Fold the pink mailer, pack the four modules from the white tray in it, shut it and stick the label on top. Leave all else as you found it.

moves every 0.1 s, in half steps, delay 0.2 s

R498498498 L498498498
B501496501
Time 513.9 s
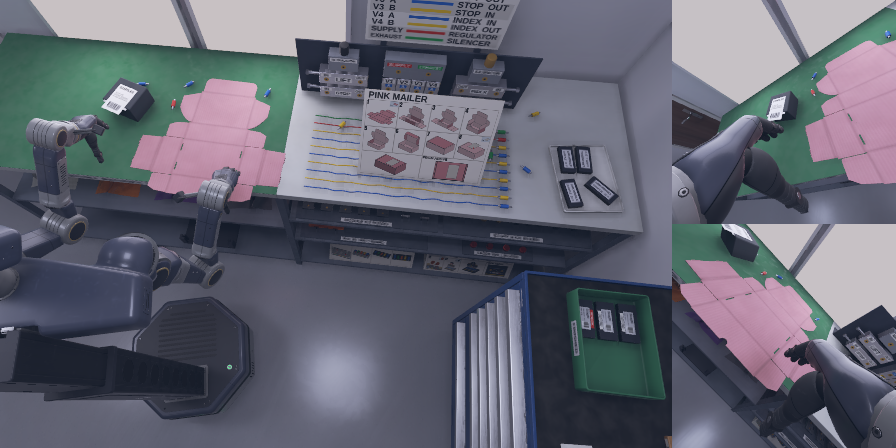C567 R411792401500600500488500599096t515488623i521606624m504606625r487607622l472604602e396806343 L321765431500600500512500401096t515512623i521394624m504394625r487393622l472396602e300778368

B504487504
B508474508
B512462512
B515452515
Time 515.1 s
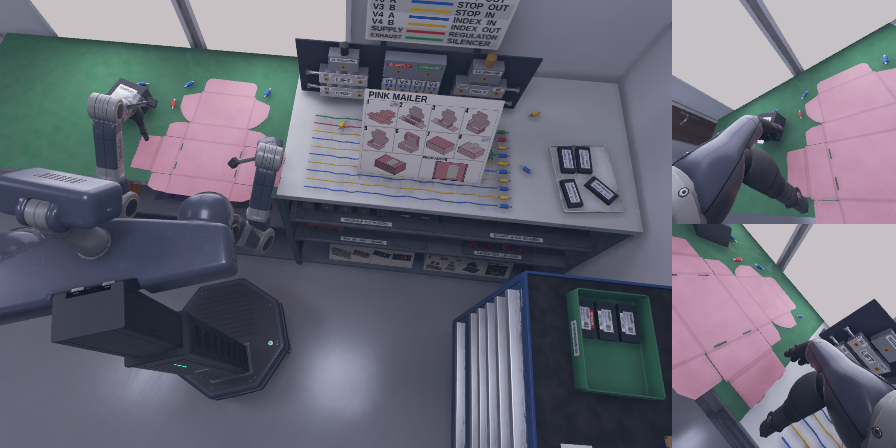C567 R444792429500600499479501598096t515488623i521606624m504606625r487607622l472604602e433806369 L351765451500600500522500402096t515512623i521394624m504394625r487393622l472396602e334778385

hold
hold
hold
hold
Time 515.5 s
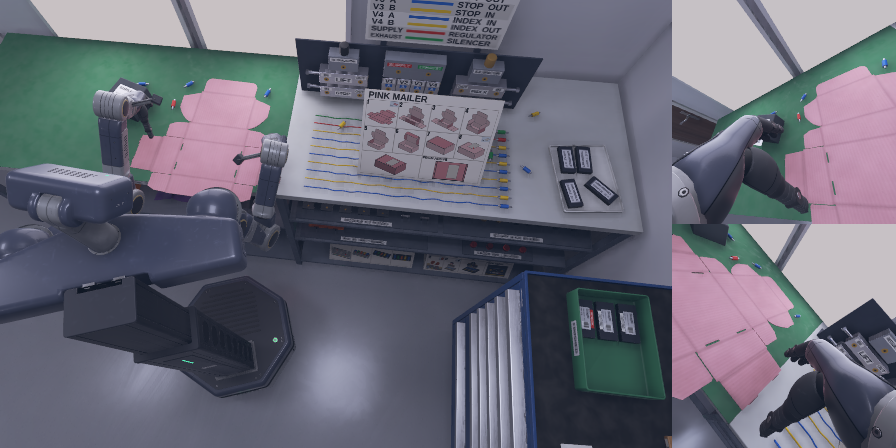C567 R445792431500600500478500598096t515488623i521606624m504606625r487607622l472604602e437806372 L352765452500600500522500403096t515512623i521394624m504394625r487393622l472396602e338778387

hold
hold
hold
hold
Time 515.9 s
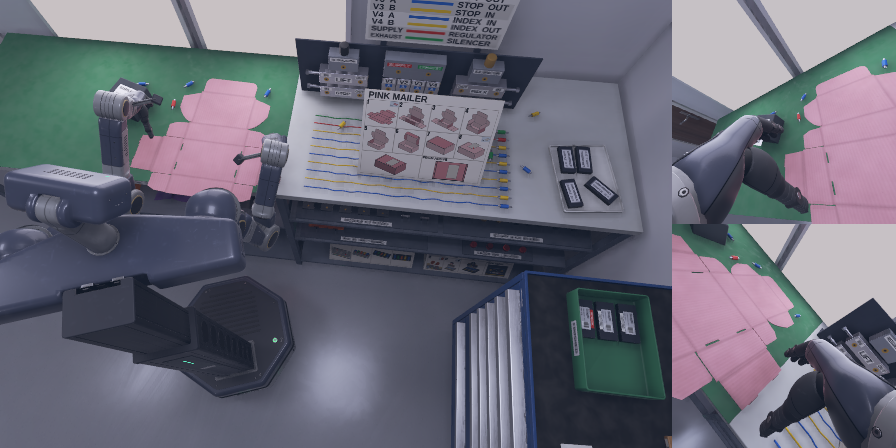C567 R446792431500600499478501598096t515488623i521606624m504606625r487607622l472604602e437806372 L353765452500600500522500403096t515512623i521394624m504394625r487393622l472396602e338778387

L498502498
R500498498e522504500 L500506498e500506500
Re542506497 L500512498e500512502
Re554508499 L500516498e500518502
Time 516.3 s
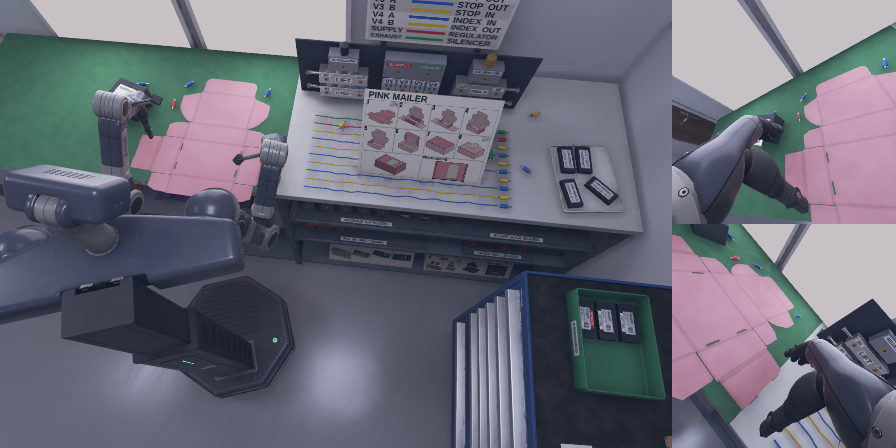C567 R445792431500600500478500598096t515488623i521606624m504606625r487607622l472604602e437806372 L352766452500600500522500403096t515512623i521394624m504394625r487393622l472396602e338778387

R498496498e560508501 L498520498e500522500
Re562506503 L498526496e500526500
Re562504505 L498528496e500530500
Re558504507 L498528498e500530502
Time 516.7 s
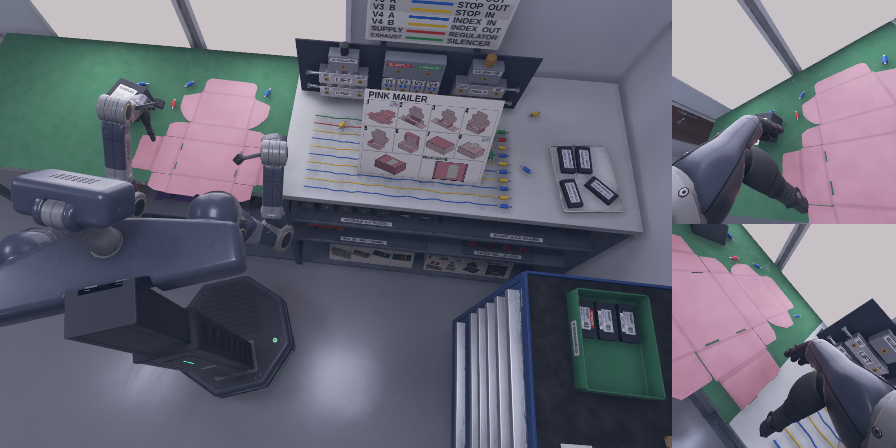C567 R446792431500600500478500598096t515488623i521606624m504606625r487607622l472604602e448807371 L353770452500600500522500403096t515512623i521394624m504394625r487393622l472396602e339782387

Re552502507 L498526498e500528502
R498500498e544500507 L498524498e500526500
Re534500505 L498522496e500522500
Re524500506 L498516496e500518500
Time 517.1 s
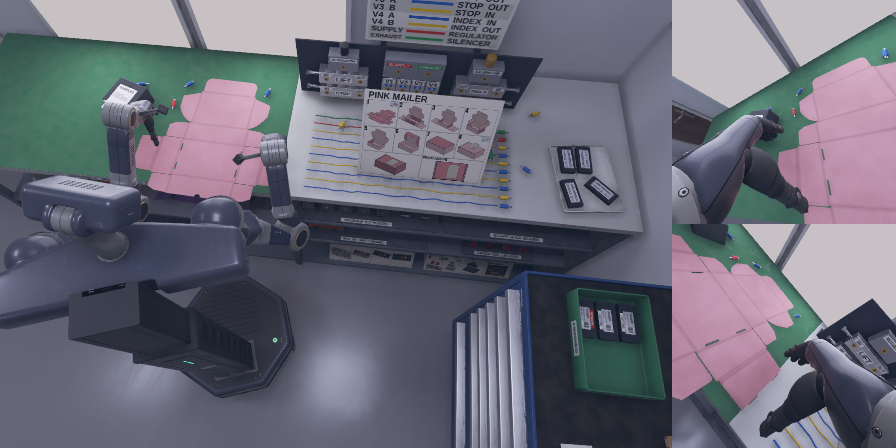C567 R446792431500600500478500598096t515488623i521606624m504606625r487607622l472604602e460808373 L353776452500600500522500402096t515512623i521394624m504394625r487393622l472396602e339788387

L498510498e500510500
L498504498e500504500
Le500502500
hold
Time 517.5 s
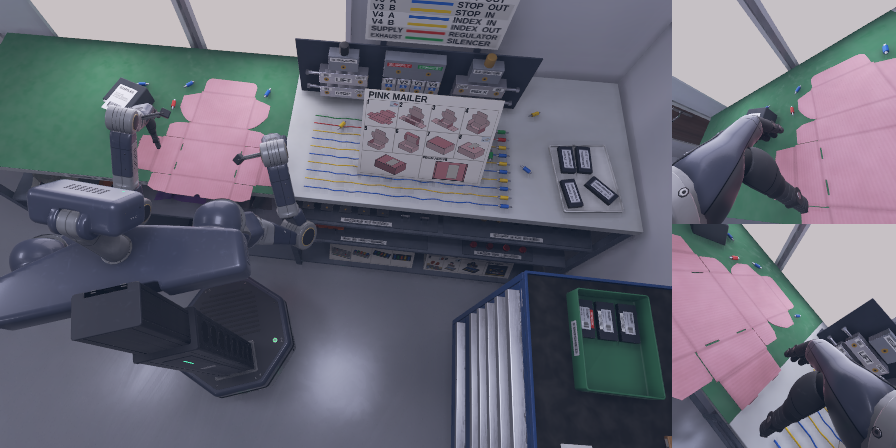C567 R445792431500600500478500598096t515488623i521606624m504606625r487607622l472604602e466808374 L353780452500600500522500403096t515512623i521394624m504394625r487393622l472396602e339792387

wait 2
R495500528512498504500e504504486 L488508516510510500500
R487502560526494507500e498510476 L477516536518520498500
R483504572530494509500 L471520545522524498500
R483502572532494509500 L471518547524524498500
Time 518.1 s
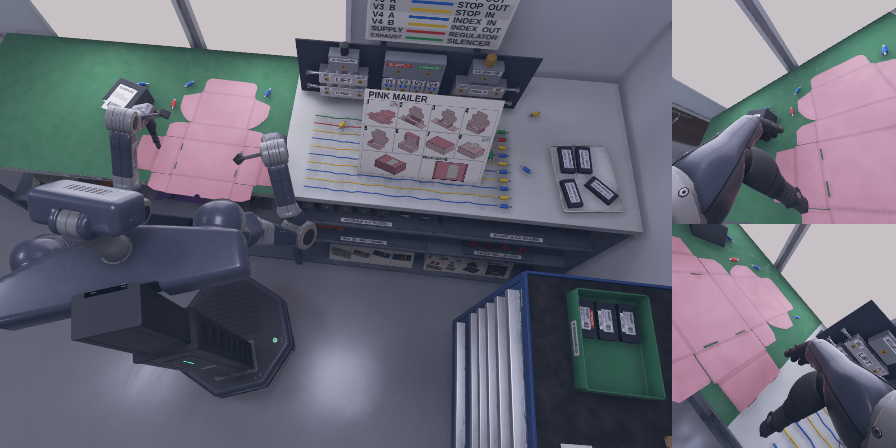C567 R445792434499600503477497597096t515488623i521606624m504606625r487607622l472604602e466808373 L352780454500600503519503402096t515512623i521394624m504394625r487393622l472396602e338793387

R483504572532494507500 L473518547524524498500
R485504572532494507500 L473518545524524498500
R487510568532494509500 L471520545524524498500
R489514562532496509500 L471520545524524498500
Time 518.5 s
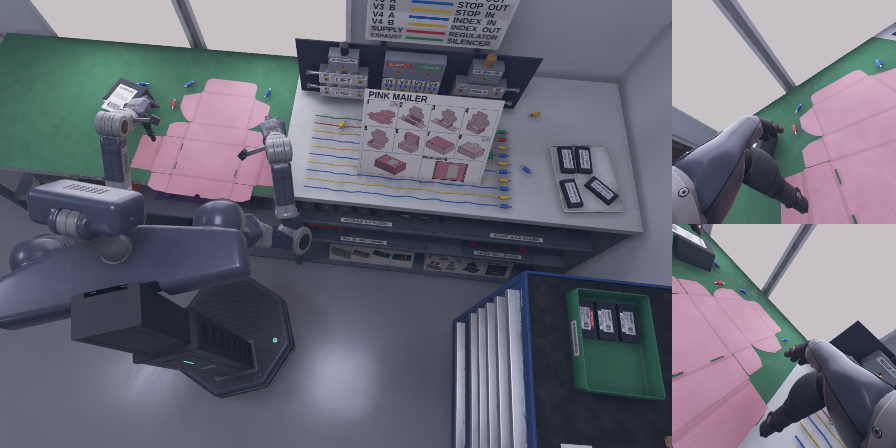C567 R442793451492597525474474593096t515488623i521606624m504606625r487607622l472604602e461812370 L346785465503598519501519402096t515512623i521394624m504394625r487393622l472396602e331799383

R489522556530496507500 L471520545522524496500
R491530548524496506500 L471520545522524496500
R493540540514498504500 L473524543524524498500
R495544530 L477528540524524498500
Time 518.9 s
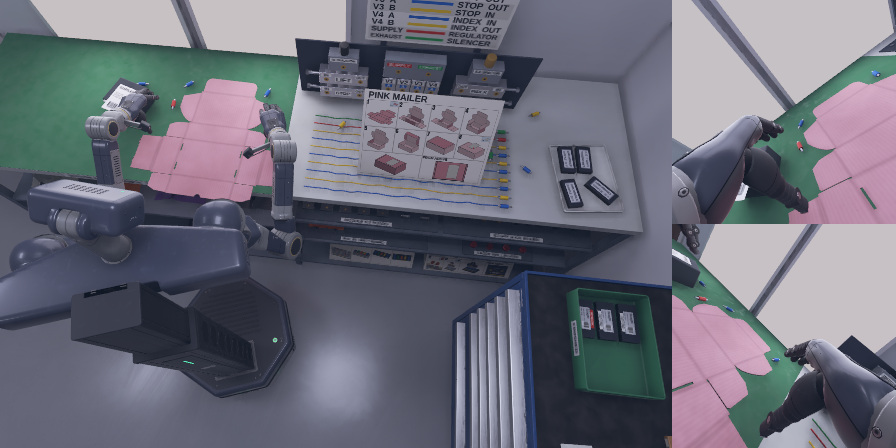C567 R439796466485588545472453584096t515488623i521606624m504606625r487607622l472604602e453817367 L341789476510594533484535408096t515512623i521394624m504394625r487393622l472396602e325803379

R496528516 L479532536520520498500
L481538532516516498500
L487546526510510498500
R500498496 L492548520
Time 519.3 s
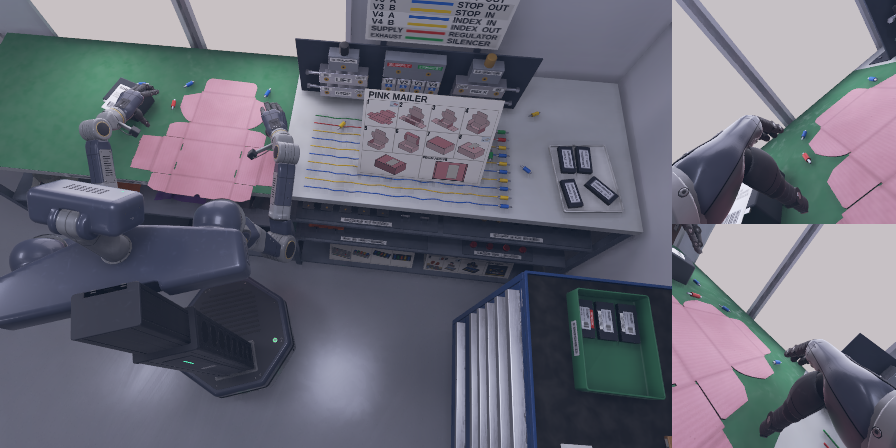C567 R438804473483585550472447580096t515488623i521606624m504606625r487607622l472604602e449819365 L336795486518587546470549418096t515512623i521394624m504394625r487393622l472396602e320805377

L496532510502500500500
hold
L500500498
hold
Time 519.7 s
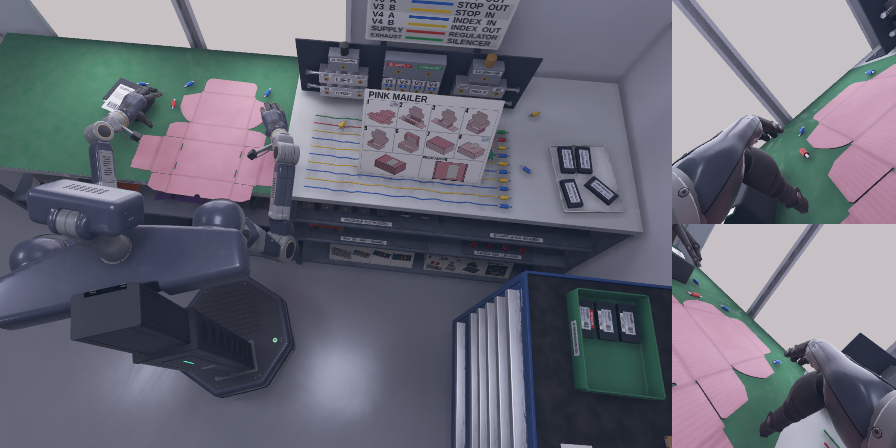C567 R438804473483585550472447580096t515488623i521606624m504606625r487607622l472604602e449819365 L334804491521585548467553422096t515512623i521394624m504394625r487393622l472396602e319806377

hold
hold
L500496496
R498496496
hold
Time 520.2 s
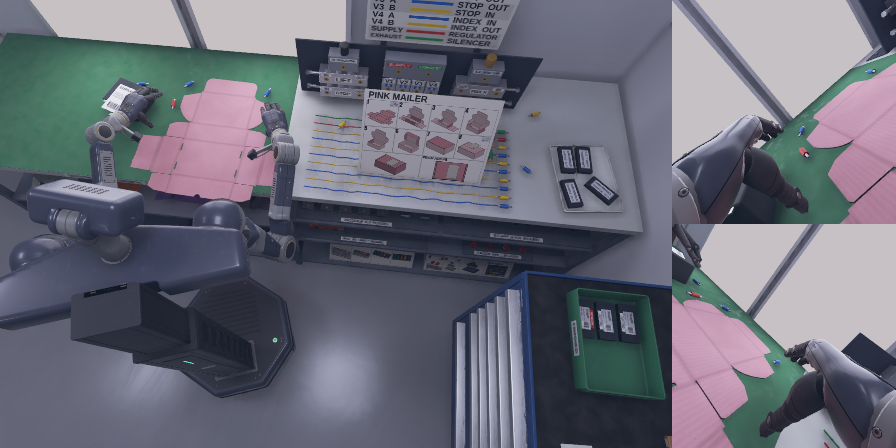C567 R438804473483585550472447580096t515488623i521606624m504606625r487607622l472604602e449819365 L334804491521585549467553422096t515512623i521394624m504394625r487393622l472396602e319806376

L498498498
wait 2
R500518500 L500518498
R500536500 L500536500
R498538498 L500540498
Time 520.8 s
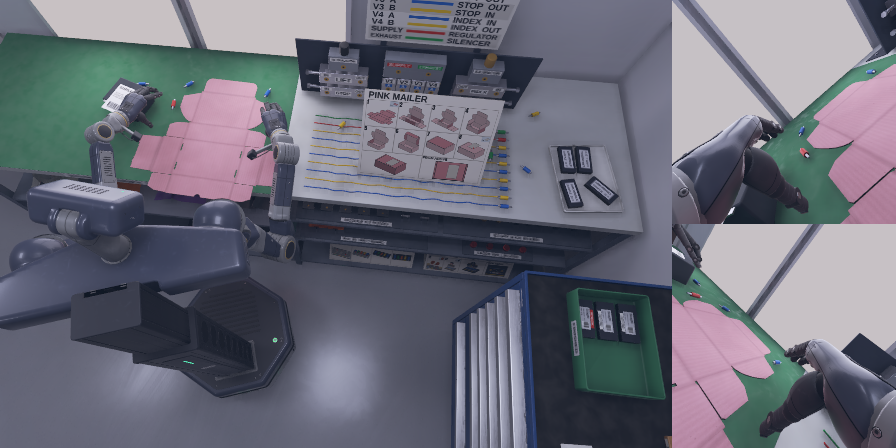C567 R438804473483585550472447580096t515488623i521606624m504606625r487607622l472604602e449819365 L334804491521585549467553422096t515512623i521394624m504394625r487393622l472396602e319806377

R498528494 L498528494
R498516490 L498516484500498500500
R498506484500498500500 L496508476
R496506482500496500500t501497499 L495508470500498500500
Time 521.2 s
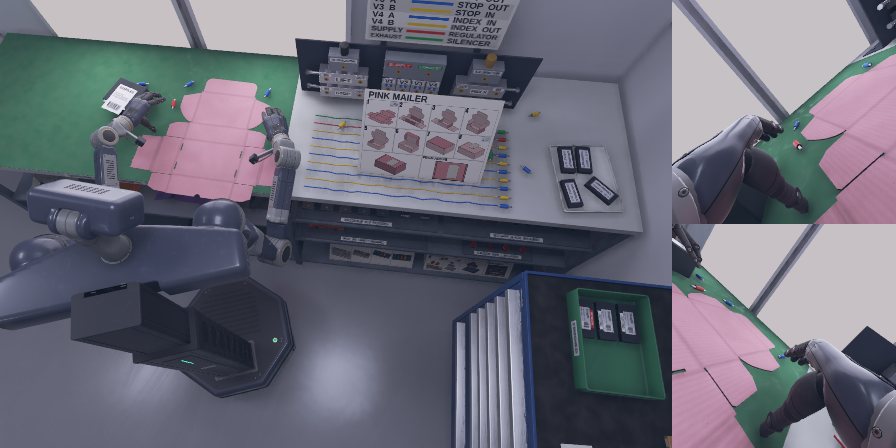C567 R438811473483585550473447580096t515488623i521606624m504606625r487607622l472604602e445821362 L334811491521585549467553422096t515512623i521394624m504394625r487393622l472396602e319808374

R496506480500496500500t501495499 L495508466500496500500t501505498
R496504480500496500500t502493498 L495508466t501506498
R496502484t503490497 L497502470500498500500t502508497
R496486494498496500500t503490497 L504484476t501509497
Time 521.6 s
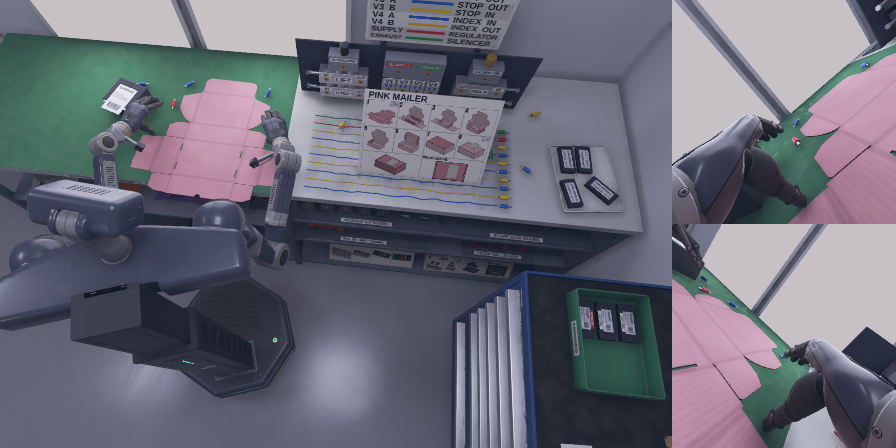C567 R438811470482585550471447580096t513494625i521606624m504606625r487607622l472604602e444821360 L333811485519585550468553422096t514507625i521394624m504394625r487393622l472396602e320811370

R494470500496492498500t503491497 L517466474502500498500t500508497
R490470502494482492500t501498499 L535462453506502496500t501502500
R484484498492474488500t499503501 L551476427508504496500t501498501
R482494496490470486500 L556484415510504496500
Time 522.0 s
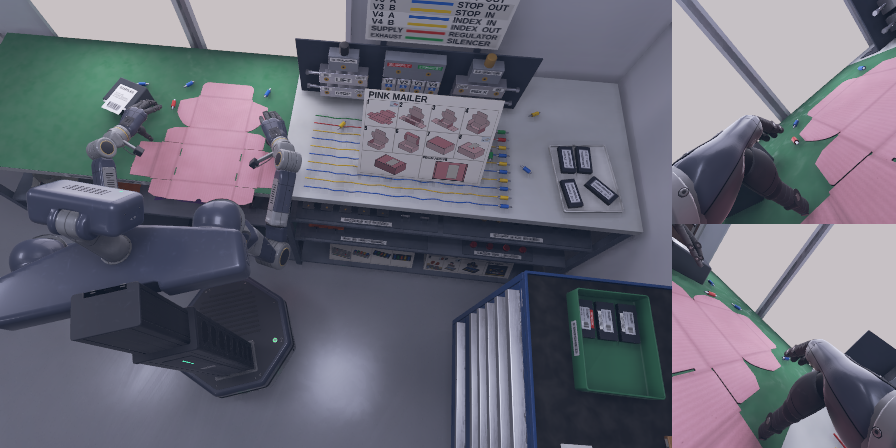C567 R437808468481586548467449579096t516484622i521606624m504606625r487607622l472604602e446821361 L334808480519584550469554421096t515515622i521394624m504394625r487393622l472396602e321813366

R480498494488468486500 L558486411510504496500t499497501
R480502496488468484500 L560488411508506496500
R480502498488468484500 L562490411508506496500
R480500496488468486500 L560490411510506494500
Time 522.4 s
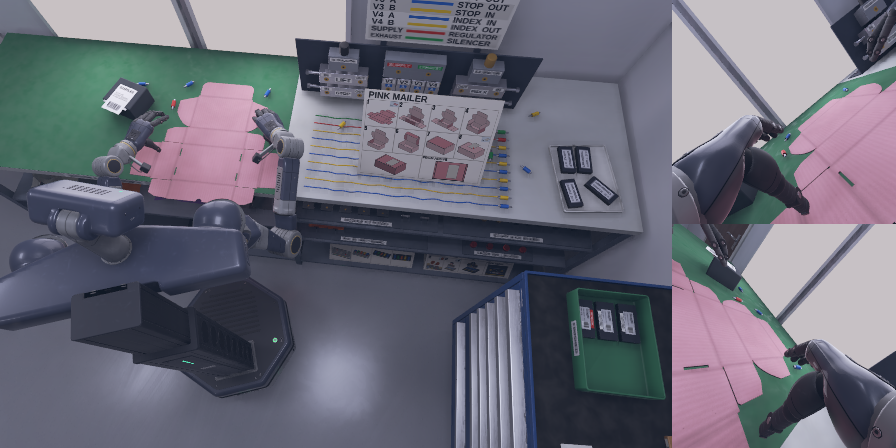C567 R433807468480591536446459574096t515487623i521606624m504606625r487607622l472604602e455815370 L346803463523580555469560426096t516513623i521394624m504394625r487393622l472396602e323820352

R480500496488470486500 L560488409510506494500
R478502496488470486500 L560488411508504496500
R478502496488468486500e525460544 L560488411508504496500
R480500496488468486500 L558490411508506496500
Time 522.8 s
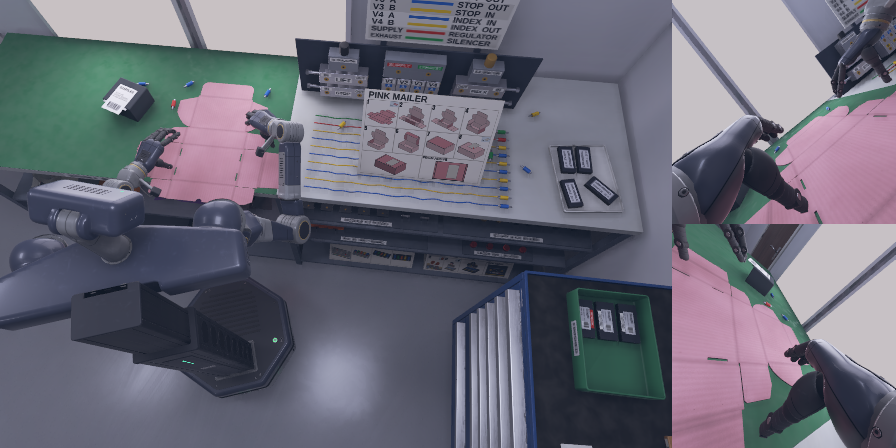C567 R429808467484596523426473561096t515487623i521606624m504606625r487607622l472604602e462809379 L360801444528575560468566432096t515512623i521394624m504394625r487393622l472396602e324824334

R480500496488470484500 L558490411510506496500
R478502496488470484500 L560490411510506496500
R478502496488470486500 L558490413508506494500
R480508496490472488500 L552498421508504496500
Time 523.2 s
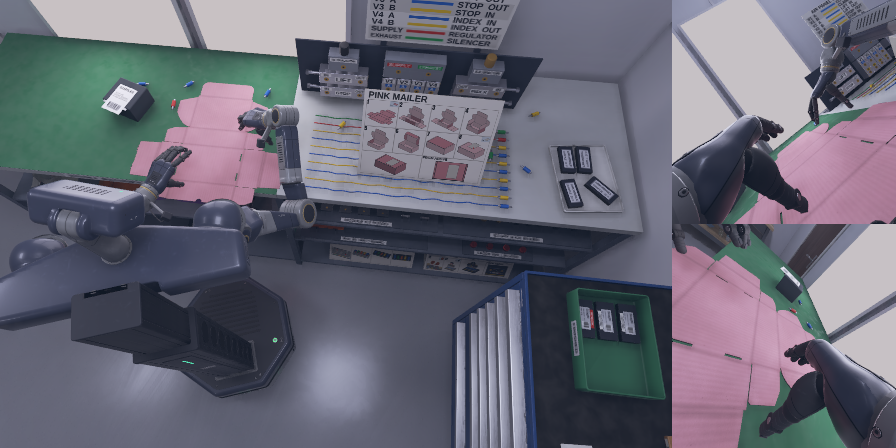C567 R425809466491599510411487544096t515487623i521606624m504606625r487607622l472604602e466800388 L373798425532570564468571437096t515512623i521394624m504394625r487393622l472396602e320823317

R484518496492476488500 L545510433508504496500
R490532496494486494500 L529536457
R496542496498496498500 L512560480
R498542498 L504574492
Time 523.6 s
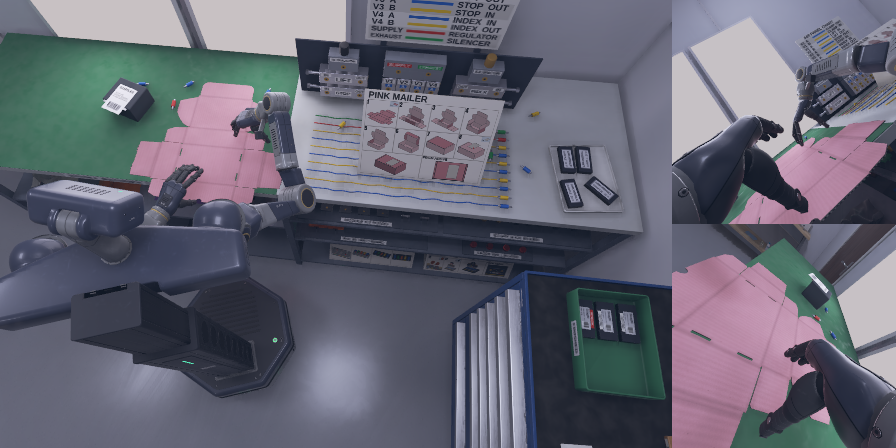C567 R422811466499600501403499525096t515487623i521606624m504606625r487607622l472604602e465794396 L385798408537565567469576443096t515512623i521394624m504394625r487393622l472396602e314820305

R498534498 L500574496
R498522498 L500546498
L500516500
hold
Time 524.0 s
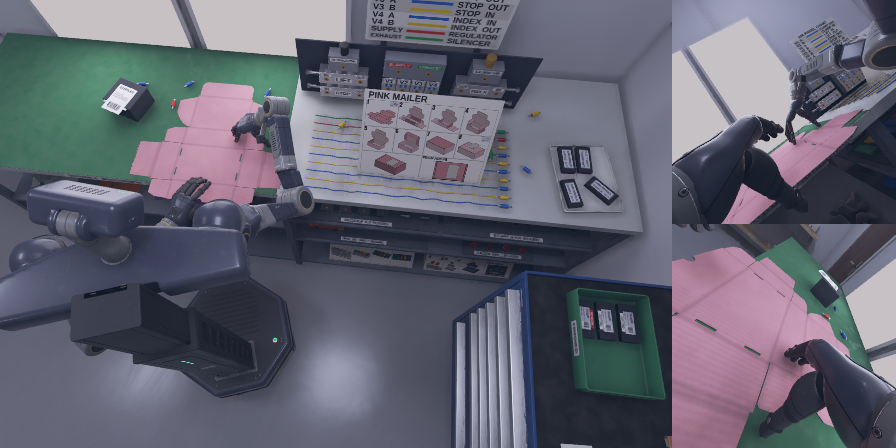C567 R421818465499600501403498523096t515487623i521606624m504606624r487607622l472604602e464797394 L387812406537564567469577444096t515512623i521394624m504394625r487393622l472396602e315816295

Rm500500502
Rm499500502
Rt500501500
Rm499501502 L496500502
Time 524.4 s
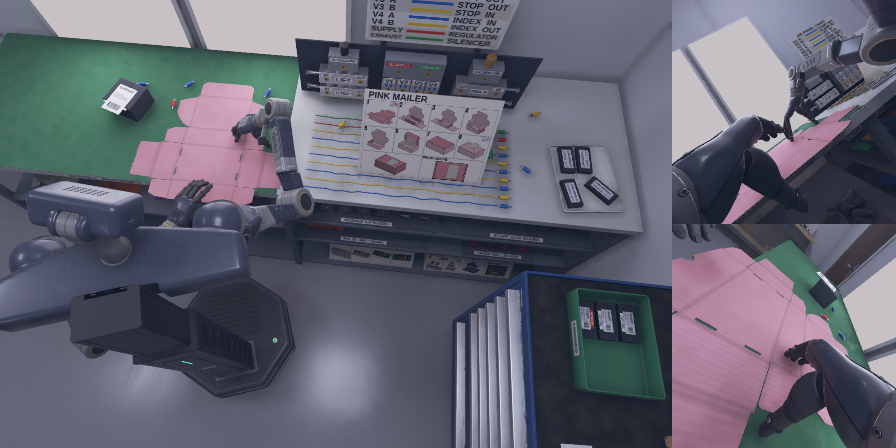C567 R421818465497600502403496523096t515487623i521606624m505606624r487607622l472604602e464797394 L387814406537564567469576444096t515512623i521394624m504394625r487393622l472396602e316816294

L496500504
Rm499501502
Rm499501502
hold
hold
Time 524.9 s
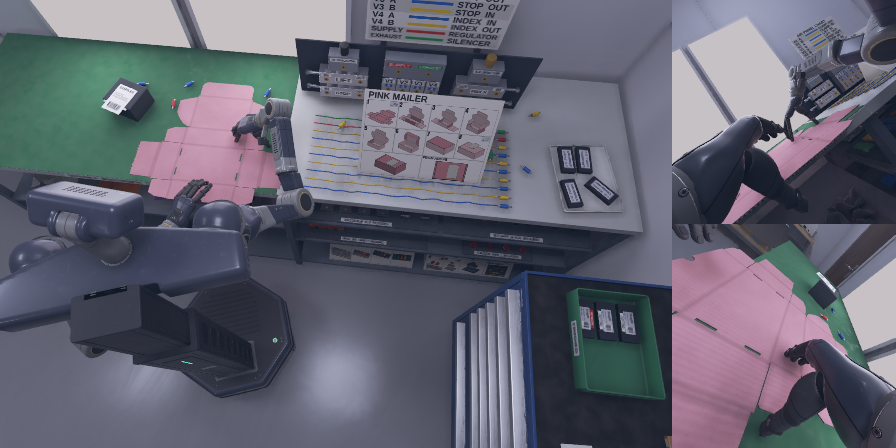C567 R421818465497600502403496523096t515488623i521606624m504606625r487607622l472604602e464797394 L387814406537564567469576444096t515512623i521394624m504394625r487393622l472396602e315816295

Rm498501502
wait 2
Rm498502501
L498502508
L503506526502500500500
L505508544
L505508552502498498500
Rm499502501 L505508552
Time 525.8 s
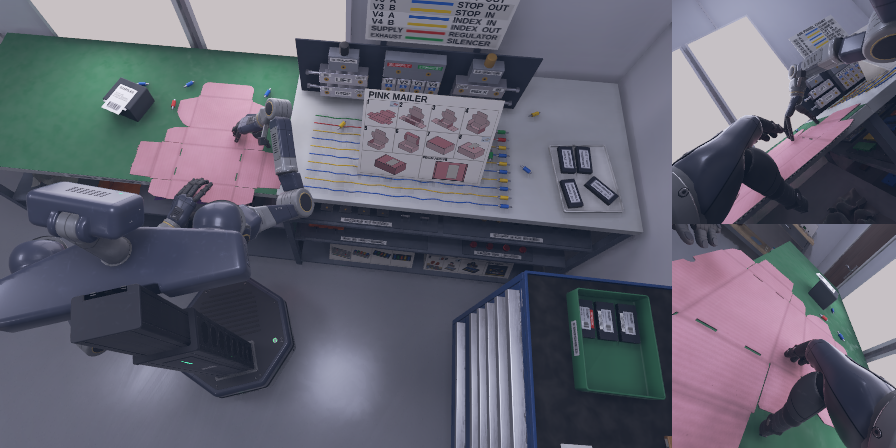C567 R421818465496600502403496523096t515488623i521606624m504606626r487607622l472604602e464797394 L387815408537564567469577444096t515512623i521394624m504394625r487393622l472396602e316817297

L505508550
Rm499503501 L505508544502500500500
L503504526
Rm502498501 L500492510500500500500
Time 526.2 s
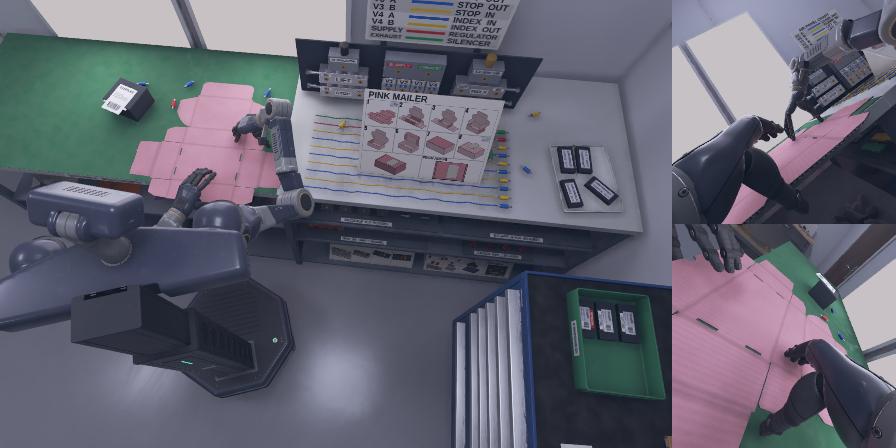C567 R421818465496600502403496523096t515488623i521606624m502608625r487607622l472604602e464797394 L388817419537563568470577444096t515514622i521394624m504394625r487393622l472396602e318821308

L500468504498500500500t500496501
Rm503496501 L500446506496500502500
R498516496m504495501 L502438504496500504500t500496501
Rm504494502 L502434504496500502500
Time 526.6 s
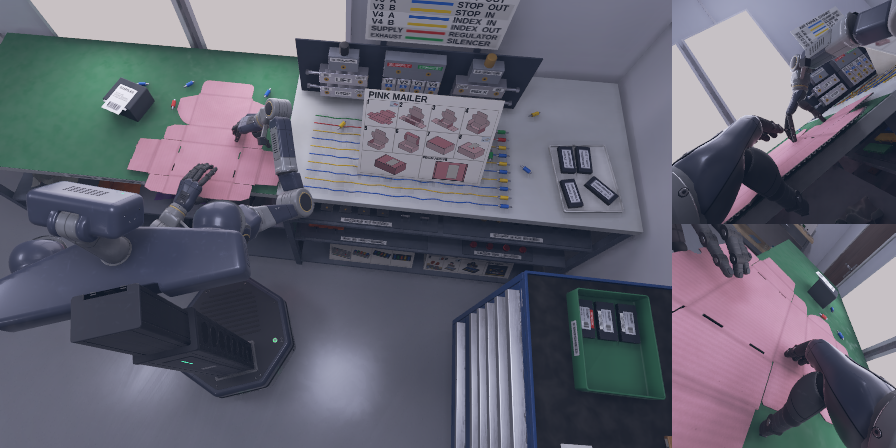C567 R421818466497600502403496524096t515488623i521606624m501610625r487607622l472604602e464797394 L389815422537563568470577444096t515514622i521394624m504394625r487393622l472396602e318822312

Rt499500500m504494502 L502430512494500502500
Rm504493503 L504426522494500504500
Rm505492503 L505426530494500504500
Rm505491503 L505430536494502504500
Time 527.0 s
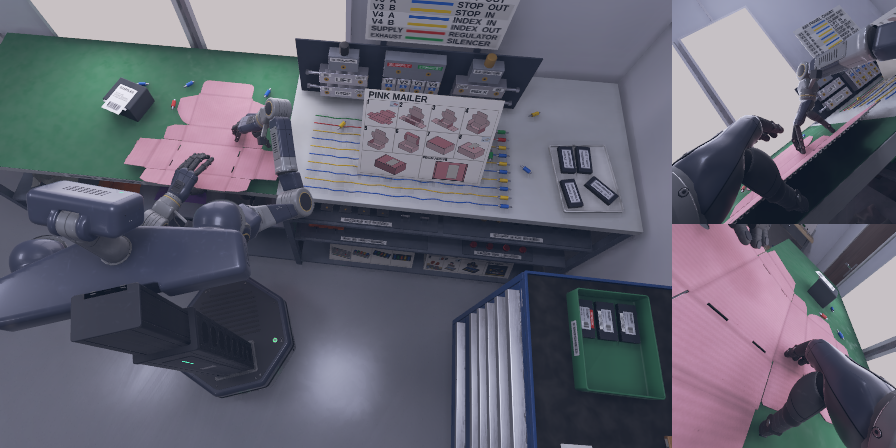C567 R421818466497600502403496524096t516488623i521606624m502610624r487607622l472604602e464797394 L389801424535567566468574441096t515511623i521394624m504394625r487393622l472396602e320824322

Rt499501500m505490503 L505434542494500502500
Rt499502500 L505438546494500502500e536478595
Rt500503500m505489503 L505442550494500504500t499498500
Rt500504501m505488503 L507444554494500504500
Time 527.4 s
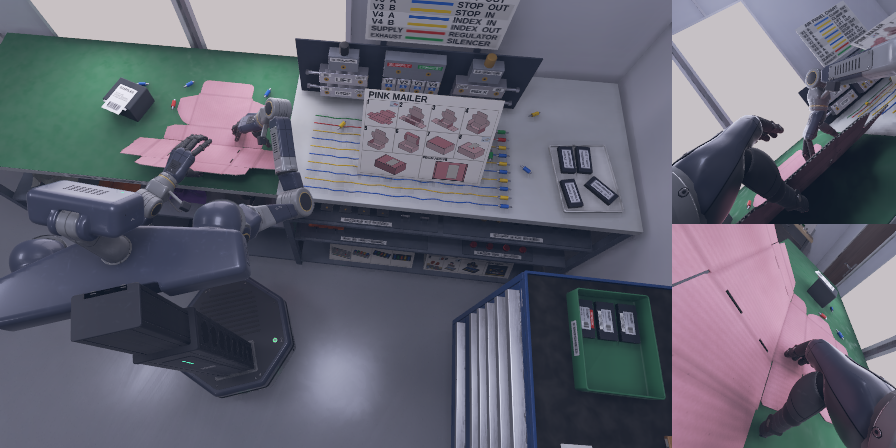C567 R421818466497600502403496524096t515488623i521606624m503610624r487607622l472604602e464797394 L390786432534571562466571438096t515511623i521394624m504394625r487393622l472396602e326822343

Rm505487503 L507448558494500502500t500498500
Rt501503501 L505454562494500502500t500497500
Rm504486502 L505462566494500504500
L507468570494500504500
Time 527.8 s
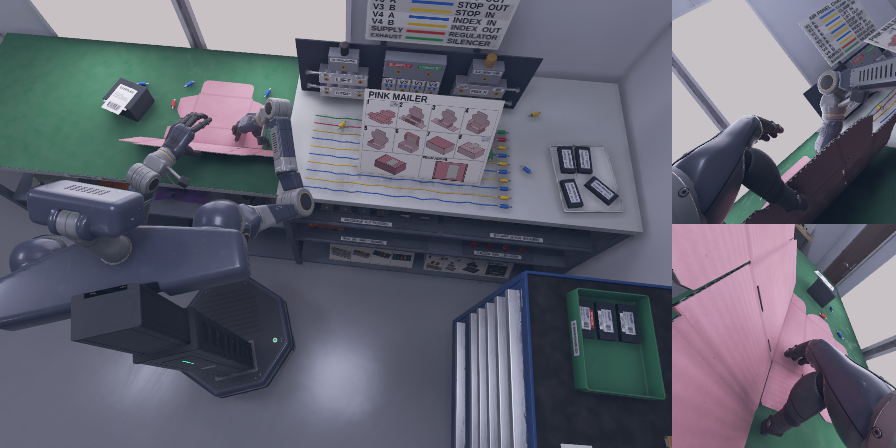C567 R421818466497600503403496524096t515490623i521606624m504610625r487607622l472604602e464798394 L392774444532574559464567435096t515510623i521394624m504394625r487393622l472396602e333815362

Rm505485503 L507474572494500502500
Rm504485503 L507480574496498502500
Rm504485503 L507486574496498502500
Rm504484503 L507490564496500502500
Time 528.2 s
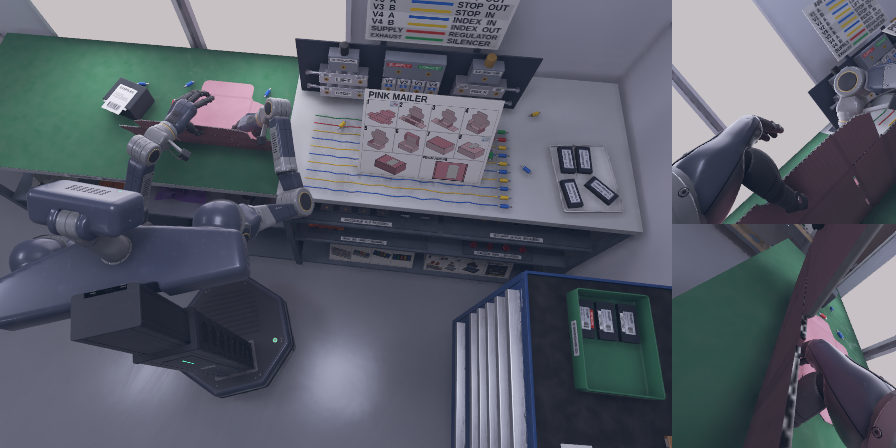C567 R421818466497600502403496524096t515491623i521606624m504609624r487607622l472604602e464797394 L394768459530578555462562432096t516509623i521394624m504394625r487393622l472396602e336804377

Rt501501500 L503494536
Lt498498501
Rm503484503
hold
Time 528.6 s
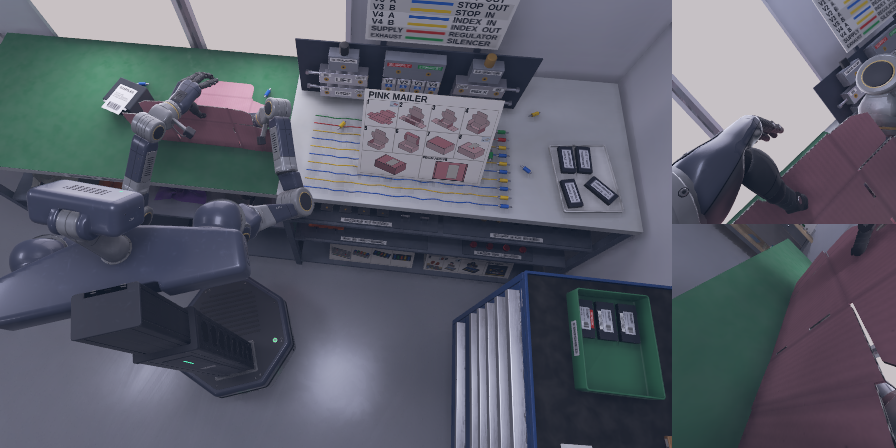C567 R421818466497600502403496524096t515491623i521606624m505608625r487607622l472604602e464797394 L396766472529580552461559429096t516509622i521394624m504394625r487393622l472396602e338796384

Rm503484503 L500500496t498498500
Rm503484502 L495506468502500500500
L491514430506500498500
Rm502483502 L488520406508500496500
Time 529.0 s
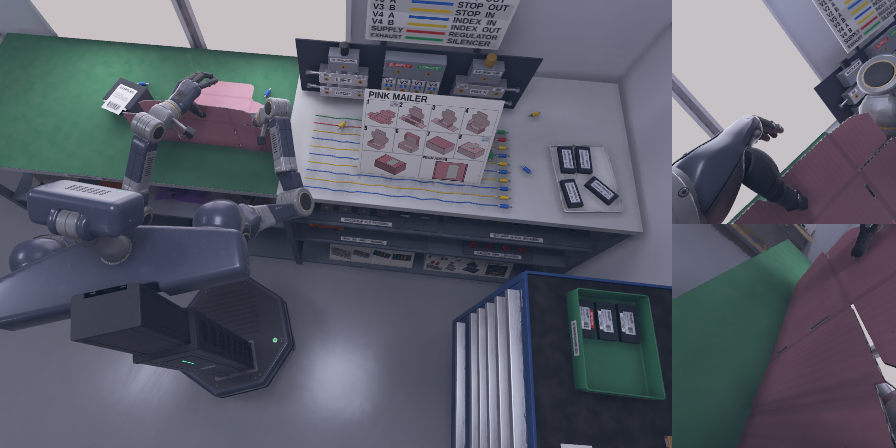C567 R421818466496600502403496524096t516492623i521606624m505607625r487607622l472604602e464797394 L396765472529580553462560430096t516509623i521394624m504394625r487393622l472396602e338796384

L488522402508500496500
L488532410506500496500
R502514494 L488548418506502496500
R502486496m501485503 L490556420508502498500t500499500
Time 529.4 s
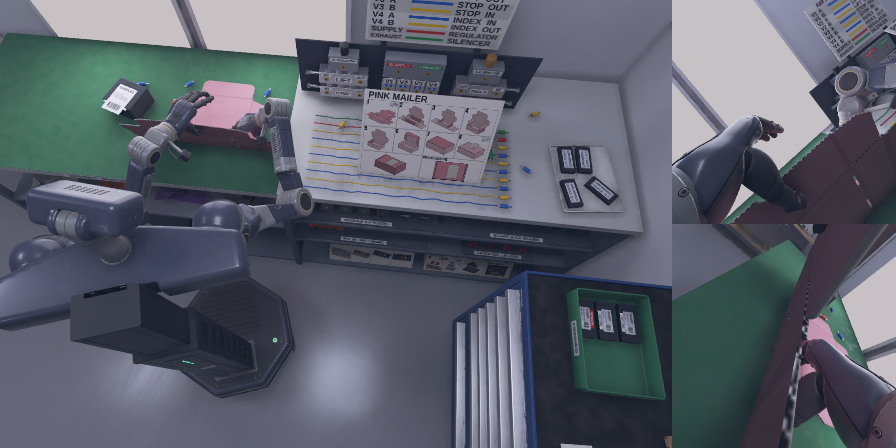C567 R421818466496600502403496524096t516492623i521606624m505606625r487607622l472604602e464798394 L393769455530576557464565433096t514508623i521394624m504394625r487393622l472396602e335808373

R502450494496498492500t500499500e513466526 L490558420508500498500t501500500
R488436480498500494500t499496500m500497501 L491562428506500496500t501503501
R471448455498502496500m498511499 L491566440506500496500t501504500
R459470433500506498500m498514498 L491568448506500496500
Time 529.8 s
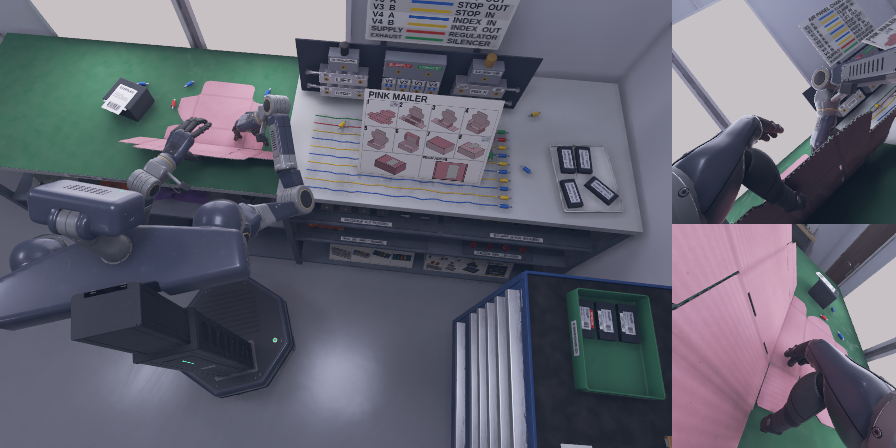C567 R421814466498600501403498523092t516492623i521606624m506592628r487607622l472604602e465795396 L391780438533572561465569437096t514508623i521394624m504394625r487393622l472396602e330820353

R452486423500508500500m498511498 L493572454506500496500
R457500429500506500500 L495576464508500496500t500501500
R465512443498504500500 L495580474508500498500
R477526464498504500500 L496582482506500498500
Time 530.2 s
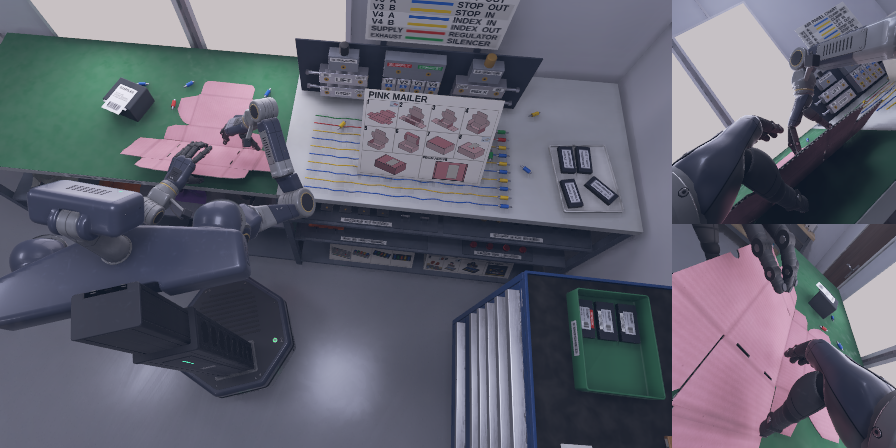C567 R413806453500600501404500527096t515488623i521606624m504605626r487607622l472604602e465798392 L390795427535568564468573440096t515511623i521394624m504394625r487393622l472396602e322824329

R490538484 L496580484504500498500
R498542496 L498554488
R500540498 L500520492
R500536498e498512480
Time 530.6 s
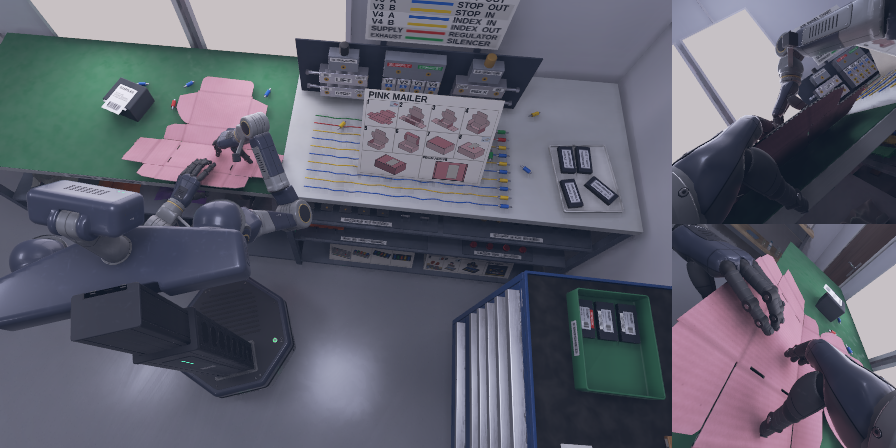C567 R408812445500600500404500529096t515488623i521606624m504606626r487607622l472604602e462805386 L389812423536564568469576444096t515512623i521394624m504394625r487393622l472396602e317823314

R498532498
R498530498 L498482492
L498464488
L498450494t499497501
